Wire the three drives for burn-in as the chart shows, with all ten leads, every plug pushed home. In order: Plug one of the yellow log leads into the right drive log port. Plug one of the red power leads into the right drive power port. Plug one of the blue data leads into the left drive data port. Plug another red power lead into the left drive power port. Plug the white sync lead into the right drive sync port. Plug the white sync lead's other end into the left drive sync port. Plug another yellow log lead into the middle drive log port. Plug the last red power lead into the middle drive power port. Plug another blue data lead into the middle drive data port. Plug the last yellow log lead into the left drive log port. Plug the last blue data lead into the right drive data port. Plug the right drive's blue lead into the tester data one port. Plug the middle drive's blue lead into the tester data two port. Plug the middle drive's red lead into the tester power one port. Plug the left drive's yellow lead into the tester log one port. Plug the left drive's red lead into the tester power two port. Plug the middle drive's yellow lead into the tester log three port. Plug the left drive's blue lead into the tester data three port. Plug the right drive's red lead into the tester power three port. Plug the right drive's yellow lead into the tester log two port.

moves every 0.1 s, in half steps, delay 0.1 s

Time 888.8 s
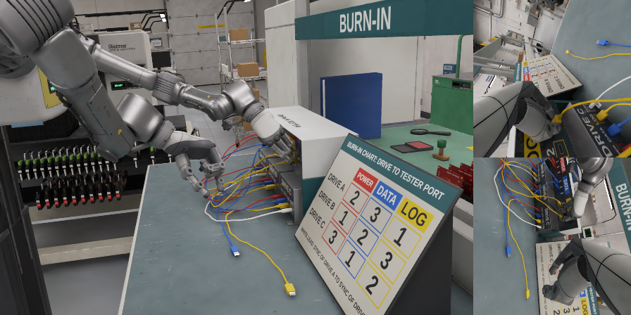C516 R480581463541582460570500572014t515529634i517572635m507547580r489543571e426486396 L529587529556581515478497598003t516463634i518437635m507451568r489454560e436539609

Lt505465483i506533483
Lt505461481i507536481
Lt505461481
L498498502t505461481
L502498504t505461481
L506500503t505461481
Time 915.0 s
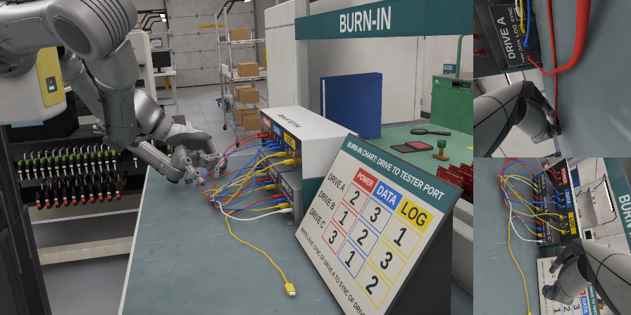C516 R476581484541582460570500571015t515529634i516573636m507547580r489544571e445490413 L472630656504548588400506501003t515468635i519443635m507453573r489456565e371573645

Lt500500499i500498500
Lt500502499i500496500
Lt499504499i499488501m500500502r500500502
Lt499505499i498483501r500500504
Li497482501m500499504r500500505
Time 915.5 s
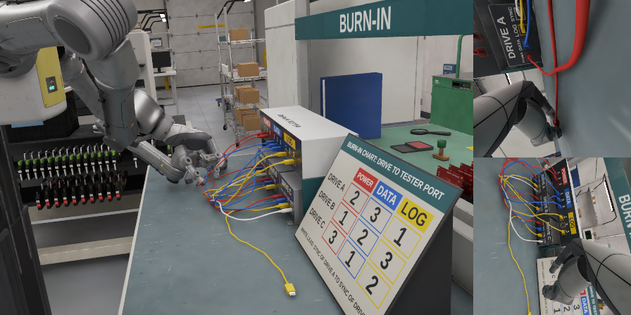C516 R476581484541582460570500571015t515529634i516573636m507547580r489544571e445490413 L472630656504548588400506501007t515471634i519442634m507453574r489456566e371573645

Li498487500m500500502
Lt500502500i499499500m500500502r500500502
Lt500501500i500504500m500500502r500500501
Li500506500m500500502
Li500504500m500500502
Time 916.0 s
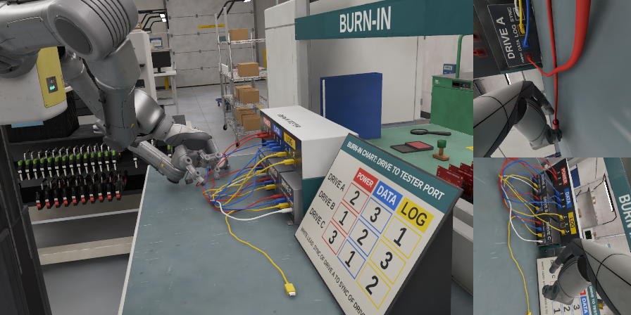C516 R476581484541582460570500571015t515529634i516573636m507547580r489544571e445490413 L472630656504548588400505502017t515473634i516425635m507453578r489456571e371573645

Lt500500501
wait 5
Lt500500501
hold
hold
L496500500t500500499
L496488500494500499500t500500499
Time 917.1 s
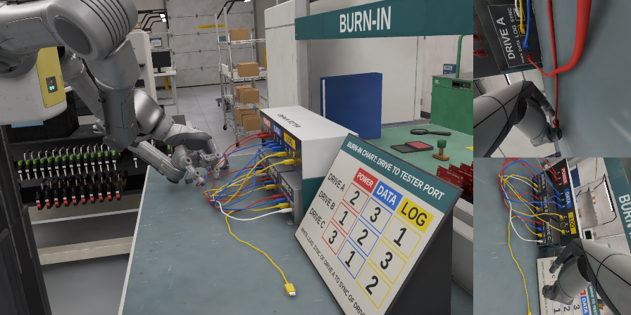C516 R476581484541582460570500571015t515529634i516573636m507547580r489544571e445490413 L472630656504548588400505502014t515472635i516429635m507453580r489456571e371573645

L496472502490500499500e494488521
L496464504482500498500e489482529
L498464504473500497500t500499500e485480530
L498466502468500498500t500498500
L498466502468500498500
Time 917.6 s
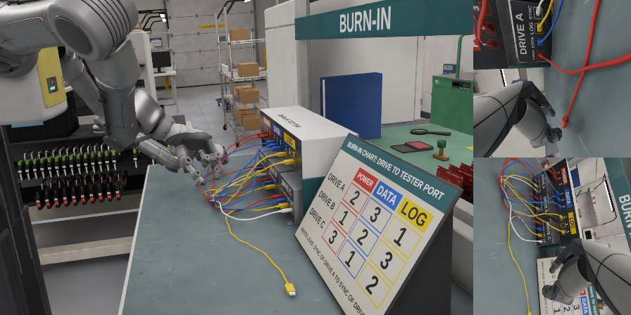C516 R476581484541582460570500571015t515529634i516573636m507547580r489544571e445490413 L472624656505561579400506501014t515471634i516429635m507453580r489456571e368570651

L498472502473500497500
L498478502480500498500t500499500
L498486502488500499500
hold
hold
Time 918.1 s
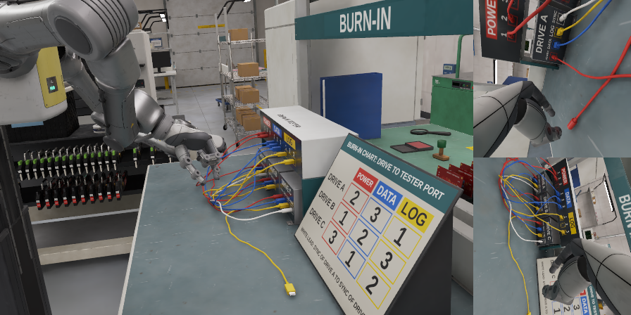C516 R476581484541582460570500571015t515529634i516573636m507547580r489544571e445490413 L472619656506575566400508500012t515469634i516429635m507453580r489456571e364566656

hold
hold
hold
L500498502
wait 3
L496510498512506499500
L494522497526512499500
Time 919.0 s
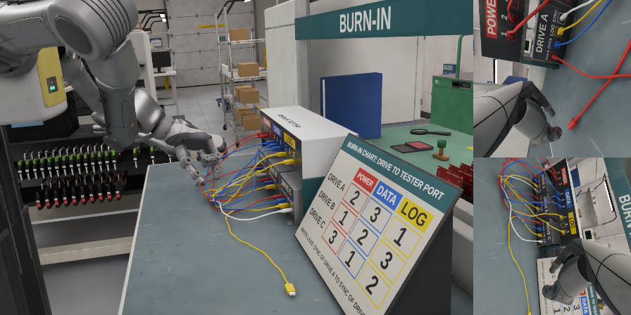C516 R476581484541582460570500571015t515529634i516573636m507547580r489544571e445490413 L472619657506575566400508500012t515469634i516429635m507453580r489456571e364566656

L491528495532516498500
L493528495534516498500
L491532495532516498500
L494534497528516499500e509506491
L496532498516510500500
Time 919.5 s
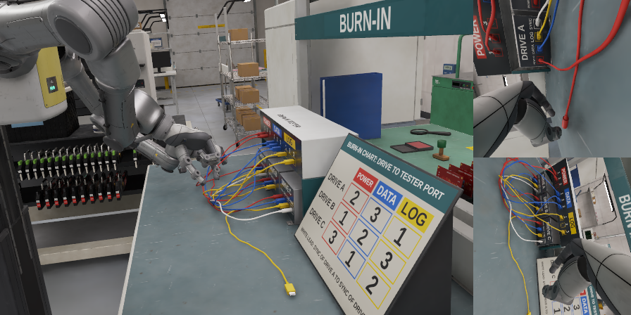C516 R476581484541582460570500571015t515529634i516573636m507547580r489544571e445490413 L471626656517552583402507516012t515469634i516429635m507453580r489456571e364569653

L498526500
L498514498500500500500
hold
Lt500497500i500502500
Lt501496500i500504500
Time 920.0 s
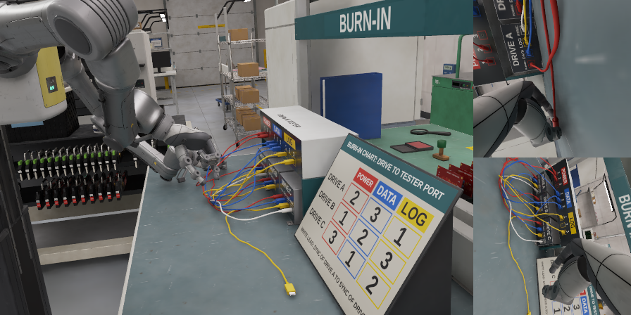C516 R476581484541582460570500571015t515529634i516573636m507547580r489544571e445490413 L471630656519548586402506519012t515470634i516429635m507453580r489456571e365570651

Lt501495500
Lt501494500i500504500
Lt501494500i500504500
Lt501493499i500504500
Lt501492499i500505500
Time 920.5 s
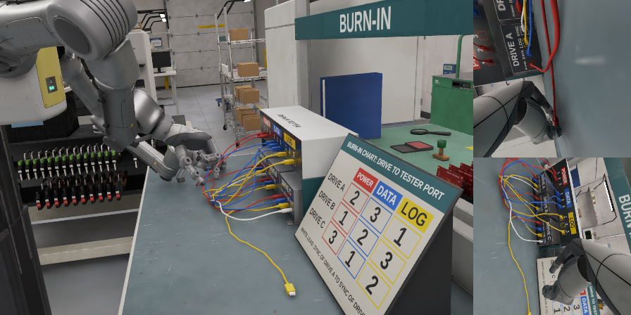C516 R476581484541582460570500571015t515529634i516573636m507547580r489544571e445490413 L471630656519548586402505519008t515468635i517435635m507453580r489456571e365570651

Lt502491499i501505500
Li501505500
Lt502490499i501505500
Lt502489499i500501500
Lt501489497i500504498
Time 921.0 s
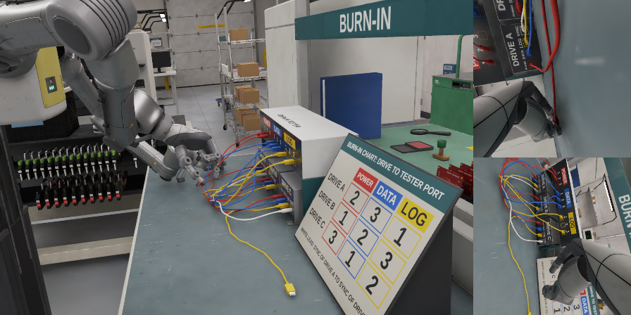C516 R476581484541582460570500571015t515529634i516573636m507547580r489544571e445490413 L471630656519548586402505519004t516467636i518440636m507453580r489456571e365570651

Lt502483495i501510496m500500498r500500498
Lt503477492i503517493m500500496r500500497
Lt503476492r500500497
Lt503476492i503516494m500500497r500500497
Lt503477492m500500497r500500497
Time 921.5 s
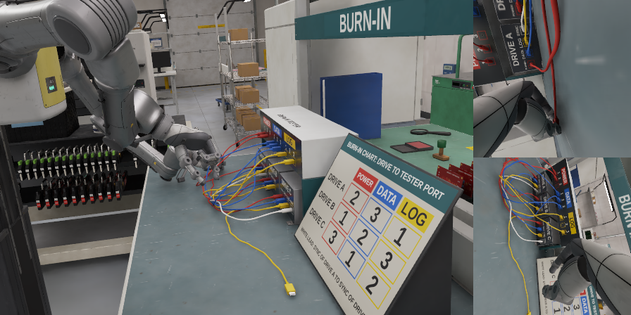C516 R476581484541582460570500571015t515529634i516573636m507547580r489544571e445490413 L471630656519548586402505519001t516465636i518442635m507453576r489456568e365570651

Lt503477492m500500497r500500497
Lt502477492m500500497r500500497
L498502500t503472489i503521490m500500497r500499497
L498496500t503470489i503522490m500500497r500499497
L498482496498502500500t503471489i503523489m500500497
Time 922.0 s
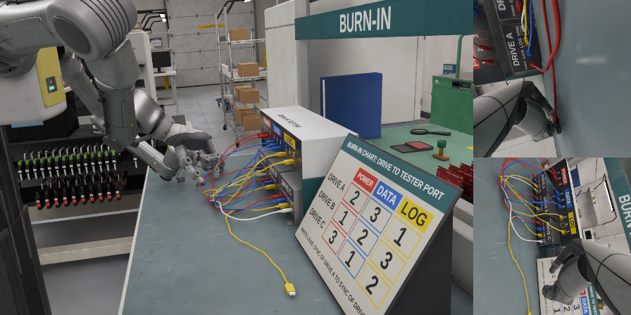C516 R476581484541582460570500571015t515529634i516573636m507547580r489544571e445490413 L471630656519548586402505519001t516464635i519442635m507453571r489456563e365570651

L497462488500506500500t504471489m500499497r500499498
L494440481500510498500t503475491i502520491
L493422473500514498500t502482495i500513495m500499498r500499498e486470536
L494412464500520500500t502480494i502515494m500499499r500499499e491462541
L499410456502526500500t503477492i504518492e495458543
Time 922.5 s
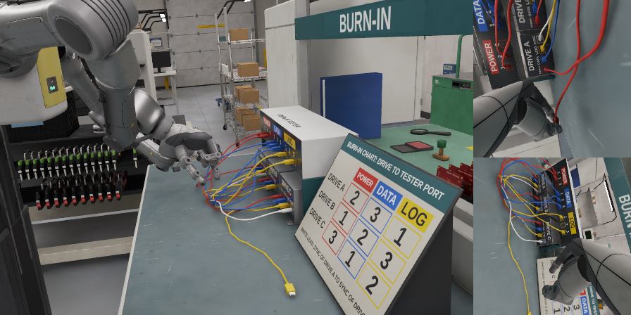C516 R476581484541582460570500571015t515529634i516573636m507547580r489544571e445490413 L470616651527548583404506528001t516464635i517441636m507452568r489454560e362566657

L504422449500532500500t503475491i504521491
L512440444500534500500t503473489i503523489
L516456444500536500500t504472489i501524488
L518462444500538500500t504472489
L518464446500538498500t504473489i504524489
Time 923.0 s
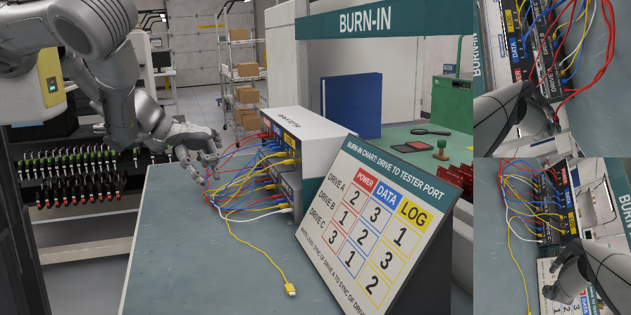C516 R476581484541582460570500571015t515529634i516573636m507547580r489544571e445490413 L474600637550548572416506555001t516463635i518441635m507451567r489454560e361556666

L518466444500538498500t504473489
L518466446500538500500t504473489e525464521
L520466445500538500500t504473490i505524489e529462521
L520466447498538500500t503473490
L520466445498538500500t503473490
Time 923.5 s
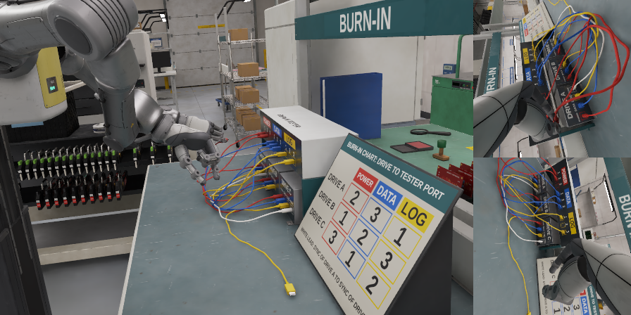C516 R476581484541582460570500571015t515529634i516573636m507547580r489544571e445490413 L480591622571547552439505579001t516463635i517441636m507451567r489454560e365547671

L520466445500538500500t503473490
L522466445500538500500t503473490
L531472452498538500500t503473490
L547486456498540500500t503473490
L565504466500538500500t503473490
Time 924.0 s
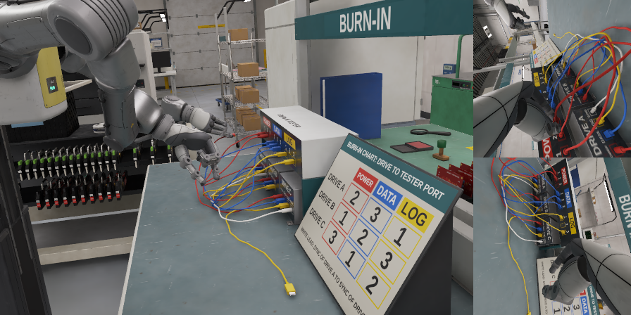C516 R476581484541582460570500571015t515529634i516573636m507547580r489544571e445490413 L487584607584547525469506595001t516463635i517441635m507451567r489454560e373540674

L578518477500534500500t503473490
L579520487498526502500t503473490
L570514496498516502500t503473490
L554506500500508500500t503473490
L539500504t503473490
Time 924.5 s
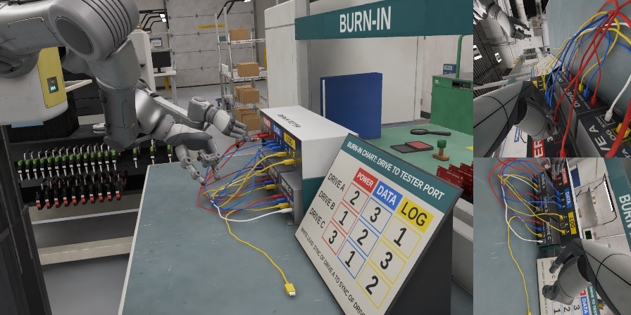C516 R477581484541582460570500571015t515529634i516573636m507547580r489544571e445490413 L507588602588548505491506599001t516463635i517441635m507451567r489454560e387544667

L523498503t502476492i504522491
L508496501t501484495i502515494
L500498500t501486496i502512495
Lt501486496
Lt501486496
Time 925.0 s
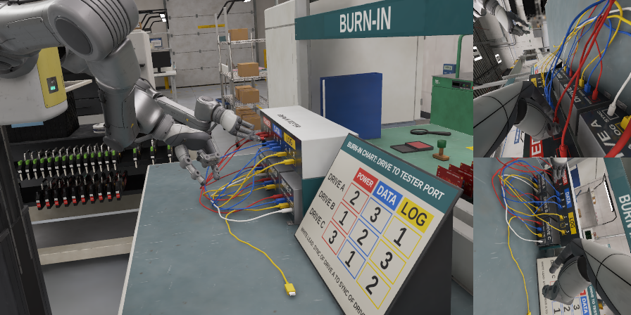C516 R476581484541582460570500571015t515529634i516573636m507547580r489544571e445490413 L511588602588548504492505600002t516464635i517440635m507451567r489454560e392544664

L500498500t501485495i502514495
L504498500500498500500t501484495
L508498499500496502500t501485495
L508500501t501485496
L508498501t501485496
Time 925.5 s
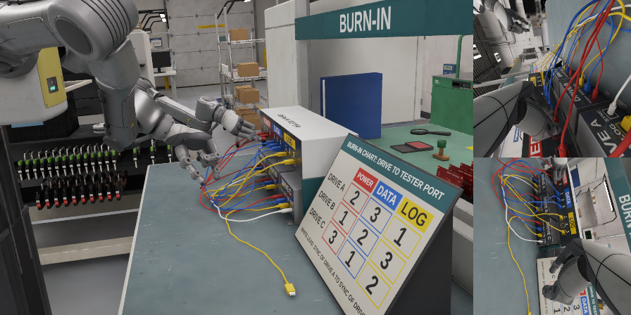C516 R476581484541582460570500571015t515529634i516573636m507547580r489544571e445490413 L513588603587548506490505599002t516464635i517440636m507451567r489454560e394543663

L506498501t501485496
L506498501t501484495
L504498500t501484495
L504498500t501484495
L506498501t500485496
